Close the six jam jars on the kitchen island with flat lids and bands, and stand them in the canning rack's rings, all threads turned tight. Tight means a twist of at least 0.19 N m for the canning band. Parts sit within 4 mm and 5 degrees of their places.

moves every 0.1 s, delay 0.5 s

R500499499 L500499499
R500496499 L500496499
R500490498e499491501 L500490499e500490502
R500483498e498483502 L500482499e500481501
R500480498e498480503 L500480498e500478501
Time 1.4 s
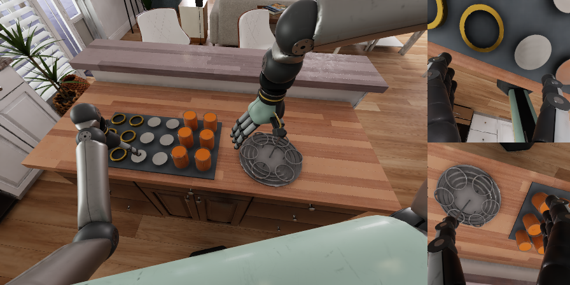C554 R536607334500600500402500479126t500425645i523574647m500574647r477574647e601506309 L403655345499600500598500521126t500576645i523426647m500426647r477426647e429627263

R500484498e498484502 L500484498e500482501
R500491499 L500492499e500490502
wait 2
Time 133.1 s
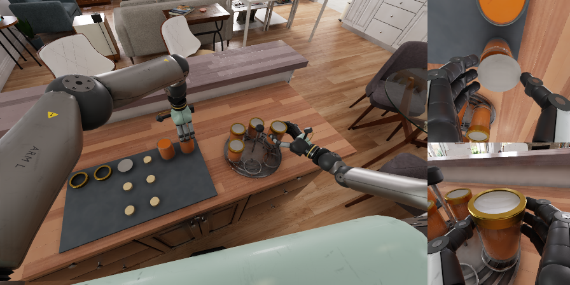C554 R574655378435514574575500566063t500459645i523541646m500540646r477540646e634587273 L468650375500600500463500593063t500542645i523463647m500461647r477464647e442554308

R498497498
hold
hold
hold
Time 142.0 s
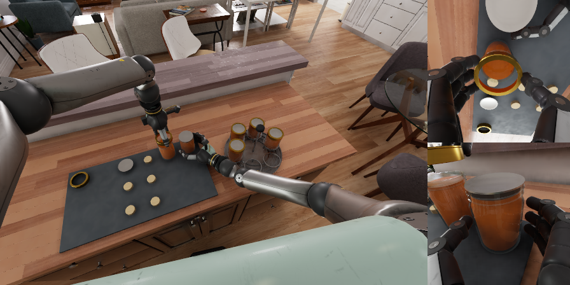C554 R471672372422514561561500579078t500451645i523547647m500547647r477547647e582623290 L451648367500600499548499413065t500542645i523465646m500458647r477465646e416553304

hold
hold
hold
hold
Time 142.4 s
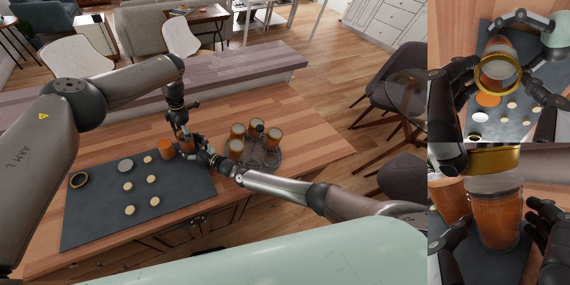C554 R471672371422514561561500579078t500451645i523547647m500547647r477547647e582623290 L468650373500600499554499416065t500542645i523465646m500458647r477465646e438556308

hold
hold
hold
R498499498 L498499496
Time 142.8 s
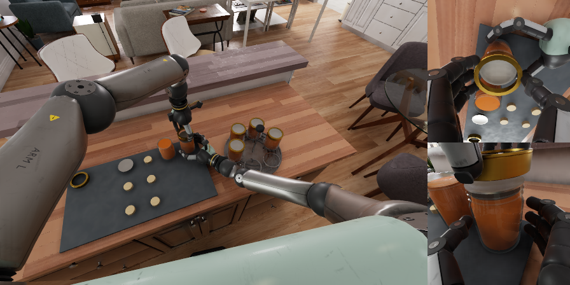C554 R471672371422514561561500579078t500451645i523547647m500547647r477547647e582623290 L469650374500600500553500416065t500542645i523465646m500458647r477465646e443557309

L497499496
hold
hold
hold
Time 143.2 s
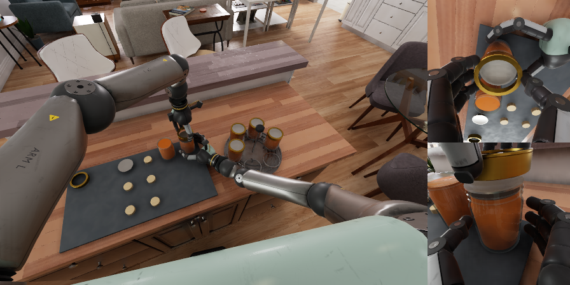C554 R471672371422514561561500579078t500451645i523547647m500547647r477547647e582623290 L469650374500600500553500415065t500542645i523465646m500458647r477465646e442557309

L500501497
L500502497
L500503497
L499503498
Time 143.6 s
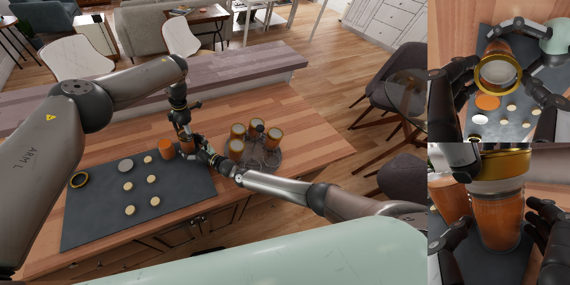C554 R471672371422514561561500579078t500451645i523547647m500547647r477547647e582623290 L469650374500600500553500415065t500542645i523465646m500458647r477465646e441556309

L499502498
hold
hold
hold
L499501498
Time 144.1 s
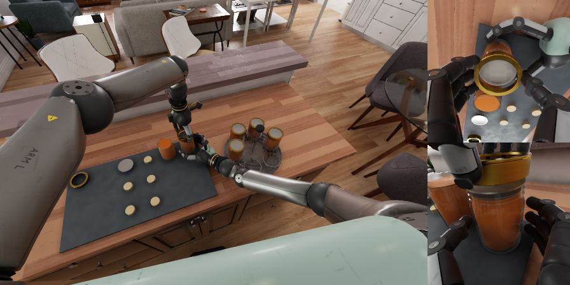C554 R471672371422514561561500579078t500451645i523547647m500547647r477547647e582623290 L469651374500600500553500416065t500542645i523465646m500458647r477465646e442557309

L499503498
L500504497
hold
hold
hold
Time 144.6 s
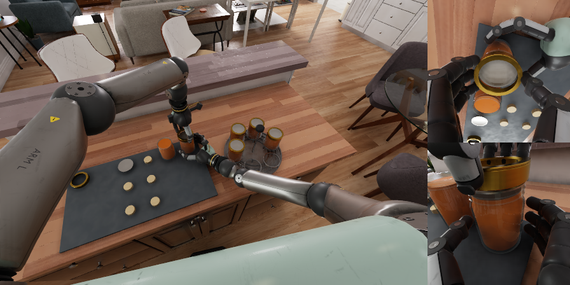C554 R471672371422514561561500579078t500451645i523547647m500547647r477547647e582623290 L469652374500600500553500415065t500542645i523465646m500458647r477465646e442558309

Rt500504500i500497500m500496500r500496500 L499501498t500471493i500514497m500522497r500515497
Rt500507500i500493500m500493500r500493500 L499503498500502500500t500470493r500516497
Rt500511500i500490500m500490500r500490500 L499502497500515500500
Rt500510500i500488500m500489500r500489500 L499500497500531500500
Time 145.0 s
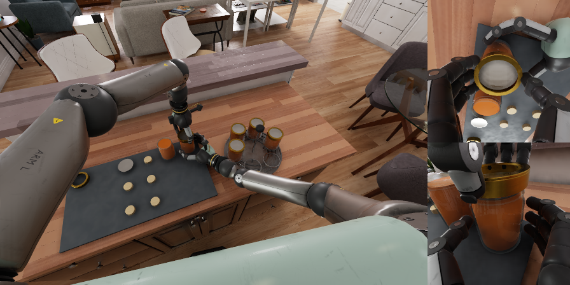C554 R471672371422514561561500579078t500451645i523547647m500547647r477547647e582623290 L469654374500600500553500415065t500542645i523465646m500458647r477465646e443559308

Rt500505500i500495500m500501500r500501500 L499501497500544500500
Rt500505500i500498500m500498500r500498500 L499501497500553499500e503490502
Rt500517497i500493499m500492499r500492499 L499501497500558499500i500514498
Rt500528494i500486498m500485498r500485498 L499501498500558500500
Rt500530493i500484498m500483498r500483498 L499501498500557500500
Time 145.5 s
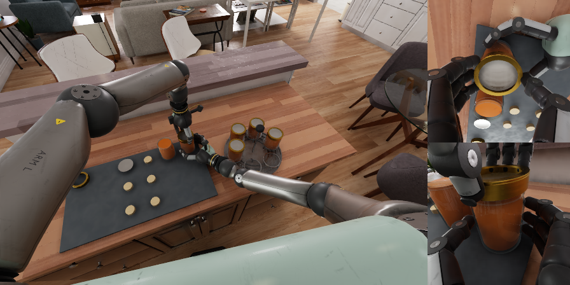C554 R471672371422514561561500579068t500456645i523542647m500542647r477542647e582623290 L469654374500600500545500411065t500541645i523465646m500458647r477465646e443559309

Rt500530492i500482497m500482497r500481497 L499501497500558500500
Rm500481497 L499501497500558500500e504498500
Rt500530492 L499501498500558500500e504503500
L499501498499557499500e505506499
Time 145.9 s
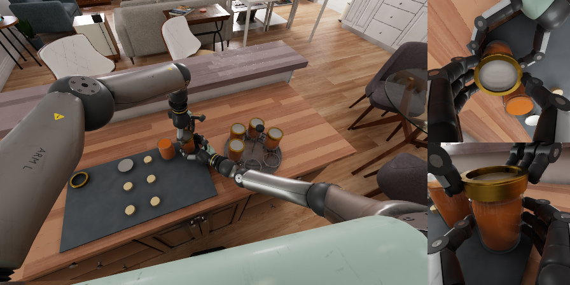C554 R471672371422514561561500579065t500458645i523541647m500541647r477541647e582623290 L469655374500600500471500404065t500541645i523465646m500458647r477465646e443554309

L499501498499558500500e505505501
Re499499503 L499501498500558500500e503504500
L499501498500557499500e502505500
L499501498500558499500e502505500
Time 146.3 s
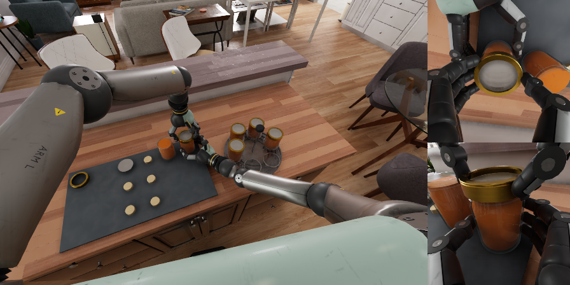C554 R471672371422514561561500579062t500460645i523540647m500540646r477540646e582623290 L469655374500600500408500460065t500541645i523465646m500459647r477465646e444550309

L498501498500558500500e504505500
L499501498500558500500e504504499
L499501498500558500500e503504500
L499501498500558500500e503503500
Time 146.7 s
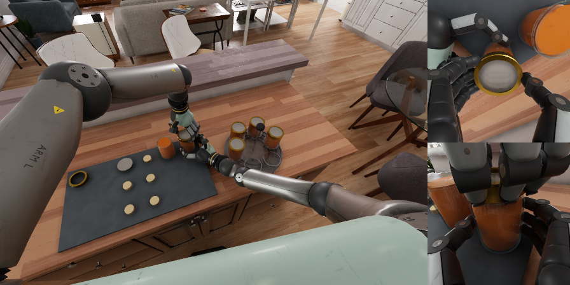C554 R471671371422514561561500579062t500460645i523540647m500540646r477540646e582623290 L469653374499600500410499545065t500542645i523465646m500459647r477465646e444549309

L499501498500558500500e503503499
L499501498500558499500e502502500
L499501498499557499500e504505500
L499501498500558500500e503505500
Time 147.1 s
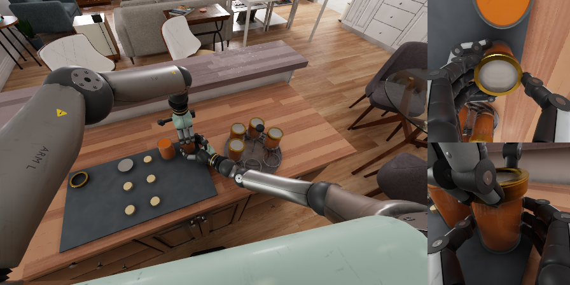C554 R471672371422514561561500579062t500460645i523540646m500540646r477540646e582623290 L469655374500600500466500594065t500541645i523465646m500458647r477465646e444551309

L499500498500556500500e504503500
L499501498500548500500e503507499
L499501498500537500500e503509499
L499500497500520500500
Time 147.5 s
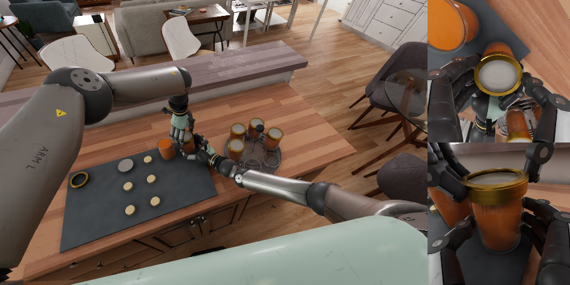C554 R471673371422514561561500579062t500460645i523540646m500540646r477540646e581623290 L469656374500600501559499581065t500541645i523465646m500458647r477465646e444551309

L499500498500507500500
hold
hold
L499500498500500500500t500477495i500511498m500517498r500512498
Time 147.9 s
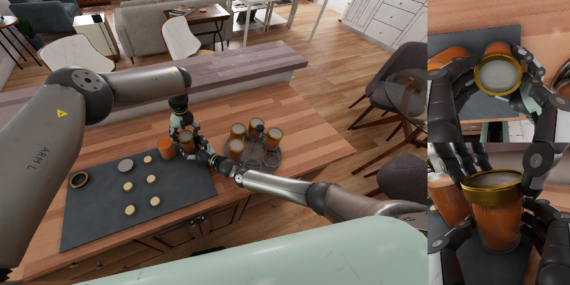C554 R471672371422514561561500579062t500460645i523540646m500540646r477540646e582623290 L469656374500600500599500512065t500541645i523465646m500458647r477465646e444551309

L499500498500501500500t500492500i500504500m500506500r500504500
Lt500501500i500499500m500499500r500499500
L499500498500501500500
L499500498500501500500i500499500m500499500r500499500
L499500498500498500500t500501500i500499500m500499500r500499500
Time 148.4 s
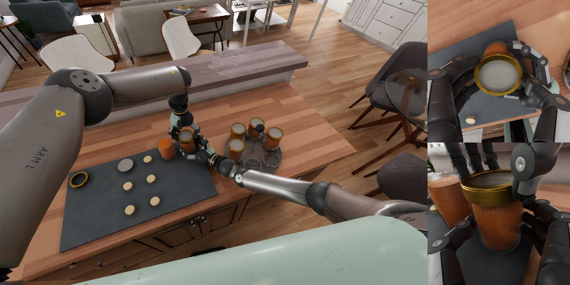C554 R471672371422514561561500579062t500460645i523540646m500540646r477540646e582623290 L469655374500600500600500493065t500541645i523465646m500458647r477465646e443551309

L499499498500485500500t500502500i500497500m500497500r500497500
L499499498500469500500t500503500i500496500m500496500r500496500
L499499498500455500500m500497500r500497500
L499499498500446500500t500501500i500496500m500499500r500496500
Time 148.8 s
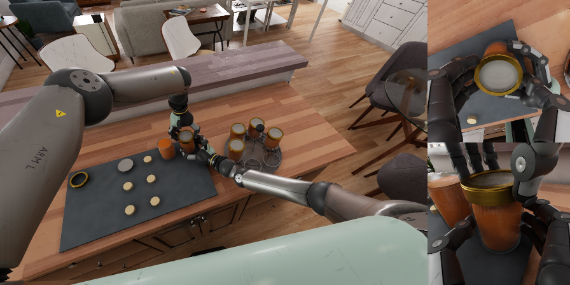C554 R471672371422514561561500579062t500460645i523540646m500540646r477540646e582623290 L469655374500600500600500492068t500543645i523464646m500457647r477464646e444551309

L499499498500442501500t500499500i500496500m500502500r500496500
L498499497500442501500
L499499497500442500500m500503500
L498499497500441500500
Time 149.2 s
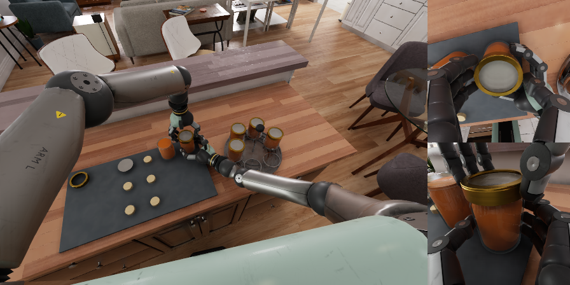C554 R471672371422514561561500579062t500460645i523540646m500540646r477540646e582623290 L469655374500600500599500515073t500545645i523462646m500455647r477461646e443553309

L499499497500442501500
L499499497500442501500
L500499497500442500500
L499499497500442500500
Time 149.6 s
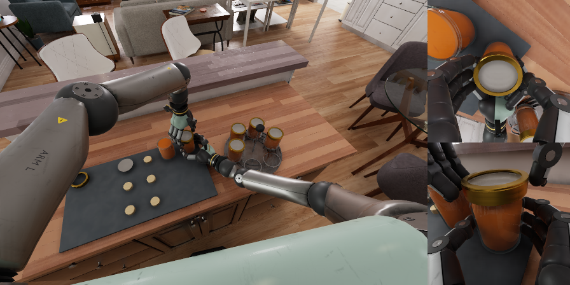C554 R471672371422514561561500579062t500460645i523540646m500540646r477540646e582623290 L469655374500600500554500584073t500546645i523458646m500455647r477457646e443558309

L499499496500442500500
L500499496500444500500
L499499497500452501500
L499499497500463500500
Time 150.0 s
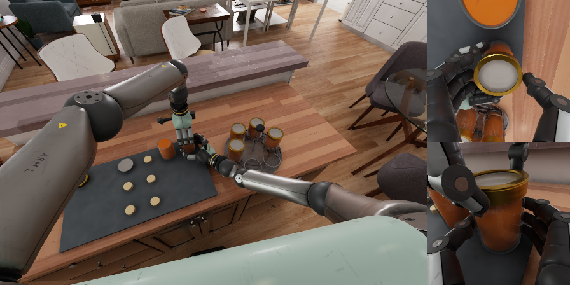C554 R471672371422514561561500579062t500460645i523540646m500540646r477540646e582623290 L469655374499600500469500595072t500546645i523457646m500456647r477457646e444563308

L500499497500479500500
hold
hold
hold
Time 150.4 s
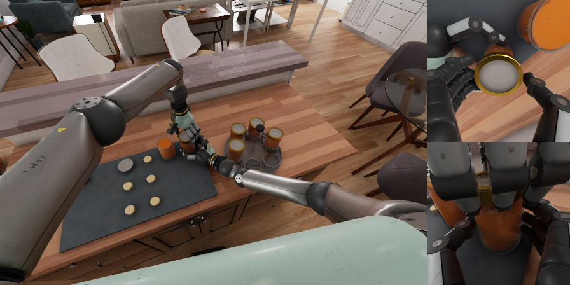C554 R471672371422514561561500579062t500460645i523540646m500540646r477540646e582623290 L469655374500600500407500537071t500546645i523457646m500456647r477457646e444566308

Lt500496500i500504500m500503500r500504500
Lt500493500i500507500m500507500r500507500
Lt500494500i500510500m500510500r500510500
Lt500497500i500501500m500502500r500501500
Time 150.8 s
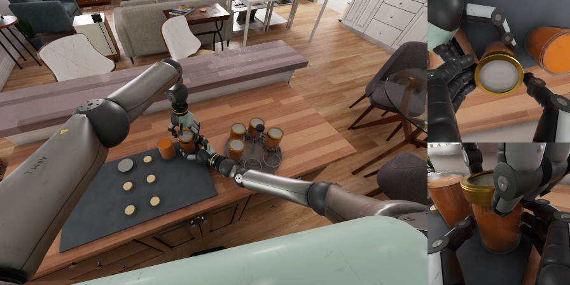C554 R471672371422514561561500579062t500460645i523540646m500540646r477540646e582623290 L469655374500600500400500502071t500546645i523457646m500456647r477457646e446567307

Lt500490499i500501500m500505500r500501500
Lt500483497i500503499m500508499r500503499
L499499497500509500500t500482497i500505499m500510499r500505499
L499499497500525500500t500480497i500508499m500514498r500508499
L500499497500540499500i500509499m500515498
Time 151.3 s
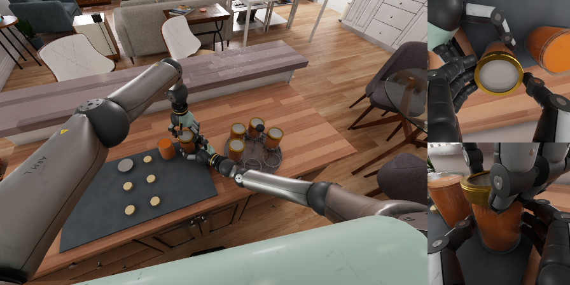C554 R471672371422514561561500579062t500460645i523540646m500540646r477540646e582623290 L469655374500600500400500503068t500544645i523463646m500458647r477462646e446567307

L500499497500550499500
L500498497501555500500e497487502
L500498497501557500500i500508499e496481503
R499499498 L498499497500557500500
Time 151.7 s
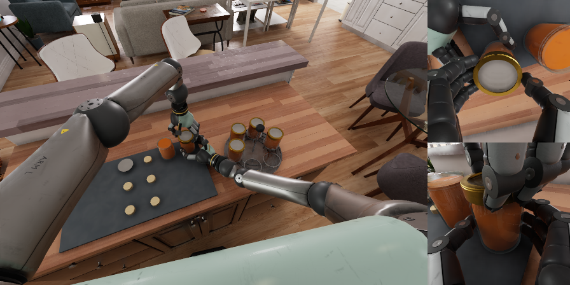C554 R471672371422514561561500579062t500460645i523540646m500540646r477540646e582623290 L469656374500600500401500513067t500541645i523463646m500457647r477463646e446567307

L499499497500556500500
L499499497500556500500
L499499498500557499500
L499499498500557499500
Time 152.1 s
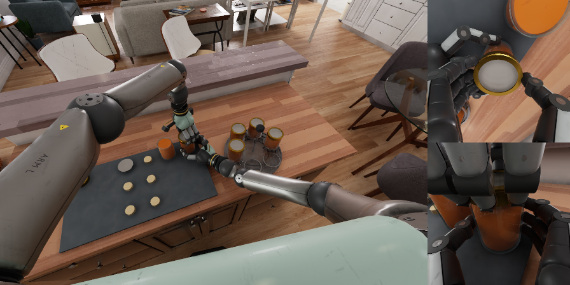C554 R471672371422514561561500579062t500460645i523540646m500540646r477540646e582623290 L469656374500600500430500571066t500541645i523464646m500457647r477464646e445564308

L499499498500557500500
L499499498500553500500e505495499
L499499498500549499500e503501501
L499499499500542499500e502504499
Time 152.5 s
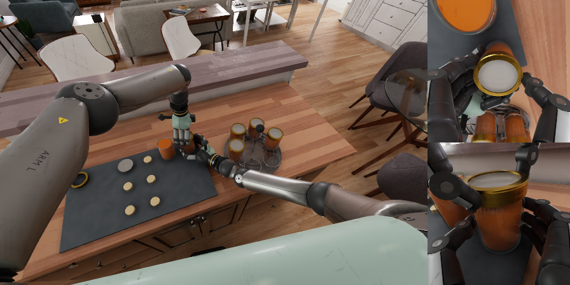C554 R471672371422514561561500579062t500460645i523540646m500540646r477540646e582623290 L469656374499600500518500598066t500542645i523464646m500458646r477464646e444558308

Re498499501 L499499498501533500500
L499499498501526500500e501503499
Rm500483498r500484498 L499499499500521499500
L498500499500515500500i500511499m500514499r500502500
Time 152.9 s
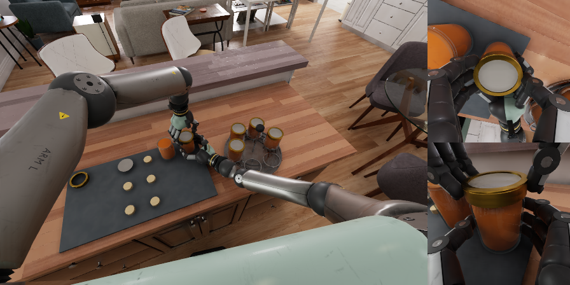C554 R471672371422514561562500579062t500459645i523540646m500540646r477540646e582623290 L469656374500600500585500553066t500541645i523464646m500458646r477464646e444553309

L499499499
Li500508499r500505500
hold
hold
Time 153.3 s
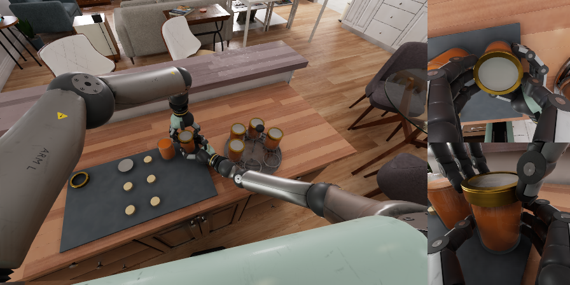C554 R471672372423514562563500578062t500459645i523539646m500539646r477539646e581623290 L469657374500600500599500511065t500541645i523463646m500458646r477466646e444553309

R499499498500498500500t500516497i500492499m500491499r500492499 Lt500491499i500504500m500507500r500503500
Rt500499500i500499500m500499500r500499500 L499499498500501499500t500499500i500501500m500501500r500500499
Ri500501500m500501500r500501500 Lt500501500i500499500m500499500r500499500
R499499498500499500500 L499499498500500500500r500499500
Rt500499500i500501500m500501500r500501500 Lt500501500i500499500m500499500r500499500
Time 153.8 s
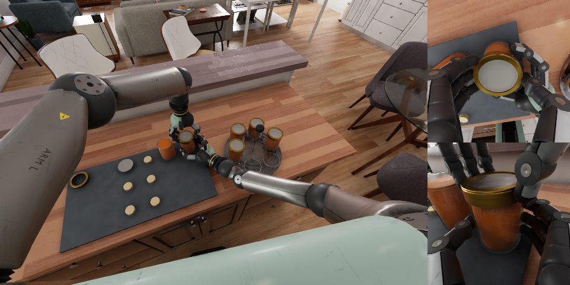C554 R471672372423514562563500578062t500459645i523539646m500539646r477539646e581623289 L469657374500600500600500503065t500541645i523464646m500458646r477465646e444553309

Ri500501500m500501500r500501500 L499499498501499500500i500498500m500499500r500499500
R499499499500500500500t500495500i500505500m500504500r500504500 Lt500505500i500494500m500495500r500495500
R499498499t500494500i500507500m500507500r500507500 L498497498500499500500t500508500i500490500m500493500r500488500
R499495499t500495500i500505500m500506500r500505500 L496489496t500507500m500495500r500490500
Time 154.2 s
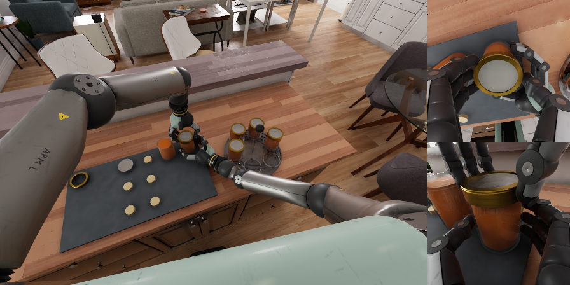C554 R471672371423514562563500578066t500457645i523541646m500541646r477541646e581623289 L469657374500600500600500504068t500543645i523463647m500457647r477464646e444554309

R500493499m500503500 L490481494500498500500t500503500i500495500m500498500r500494500
R500492499t500499500 L475480489500491500500m500501500
R499492499501499500500 L460483483500481500500t500499500m500502500
R498491500 L449491479500467499500
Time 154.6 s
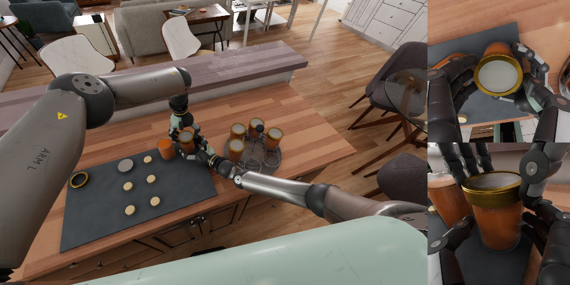C554 R471672371423514562563501578070t500455645i523543646m500543646r477543646e581623289 L469656374500600500600500505073t500545645i523460647m500454647r477461646e444553309

R498492500500499500500r500500501 L444498478500455499500m500502500
R499492500 L445503478499450500500
R500492499500499500500 L449507479499449500500
L452512480500448501500
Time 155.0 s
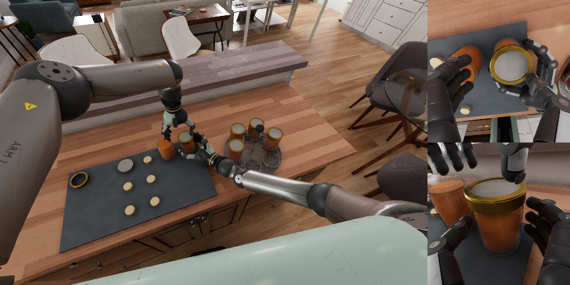C554 R471670371423514562563501578078t500451645i523547646m500547646r477547646e582623289 L461649371500600500599500516081t500550645i523454647m500451647r477453646e435548308

R501498499 L453517480500448501500
L452522480500449500500
L450526480500451500500
L453528480500461500500
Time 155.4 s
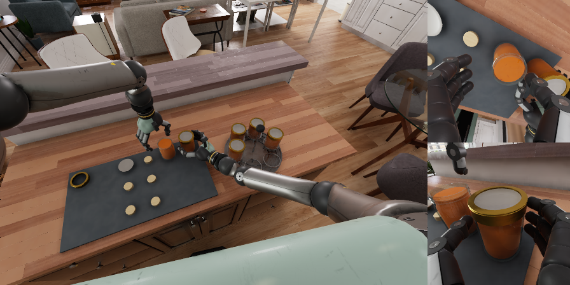C554 R471667372422514561562500579078t500452645i523547646m500547646r477547647e585622290 L439649362500600500567500574079t500549645i523453647m500453647r477453646e411547302

L458527483500474500500
L472522488500487500500
L484517493
L495509496
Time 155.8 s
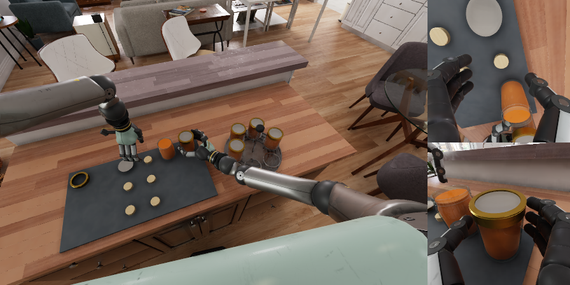C554 R471666372422514561561500579078t500451645i523547646m500547646r477547647e585622291 L417658353500600500495500600078t500549645i523453647m500453647r477453646e393555292

L500502498
hold
hold
hold
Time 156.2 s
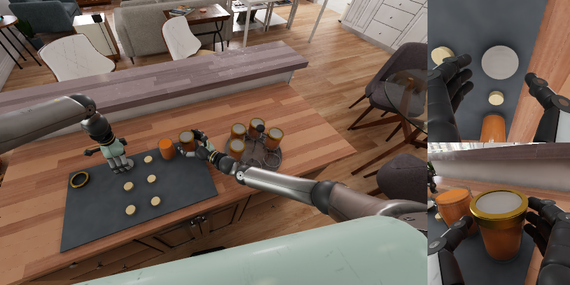C554 R471666372422514561561500579078t500451645i523547646m500547646r477547647e586622291 L403668347500600500462500593078t500549645i523453647m500453647r477453646e385563284

hold
hold
L502498500
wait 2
L501499499
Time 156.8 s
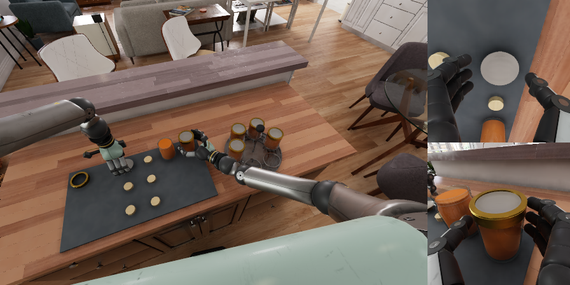C554 R471666372422514561561500579078t500451645i523547646m500547646r477547647e585622291 L401671347500600500462500593078t500549645i523453647m500453647r477453646e385564283

hold
L501501499t500498500i500503500m500503500r500503500
L501507500i500501500m500501500r500501500
L501511500t500497500i500501500m500501500r500502500
L501512499t500499500i500501500m500502500r500502500
L501509499t500499500m500501500r500501500
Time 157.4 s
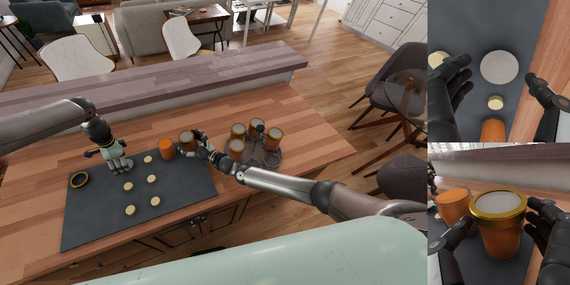C554 R471666372422514561561500579078t500451645i523547646m500547646r477547647e585622291 L401671347500600500462500593078t500549645i523453647m500453647r477453646e385564283

L500504499t500498500i500502500m500502500r500502500
Lt500499500i500501500r500501500
Lt500498500i500501500r500502500
Lt500499500r500501500
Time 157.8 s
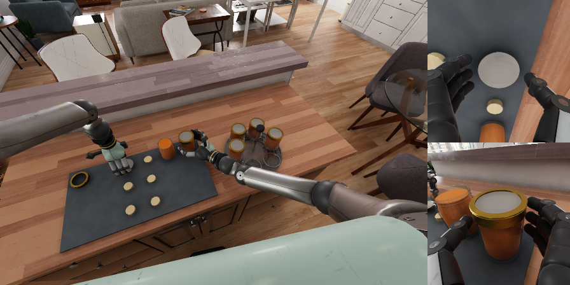C554 R471666372422514561561500579078t500451645i523547646m500547646r477547647e585622291 L401674347500600500462500593075t500547645i523455647m500454647r477454646e386566284

Rt500502500i500496501m500496501r500498500 Lt500497500i500503500m500503500r500503500
Rt500506500i500493501m500493501r500494500 Lt500495500i500505500m500505500r500505500
Rt500509500i500490501m500490501r500491500 Li500505500m500505500r500505500
Rt500511500i500489500m500489500r500489500 Lt500495500i500505500m500505500r500505500
Rt500509500i500501500m500501500r500490500 Lt500498500i500501500m500501500r500501500
Rt500502499i500499499m500499499r500499499 Lt500498500i500501500m500501500r500501500
